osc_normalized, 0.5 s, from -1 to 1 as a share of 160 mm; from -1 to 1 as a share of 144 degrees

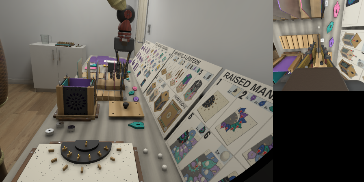R 626 334 129, 0 0 -100, 94 35 0, 16. Base. Camera 868 -489 359, -18 92 -34, 97 22 9

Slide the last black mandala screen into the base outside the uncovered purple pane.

[0.003, 0.003, -0.005, 0.000, 0.000, 0.000, 0.99, 0.000, 0.000, 0.000]
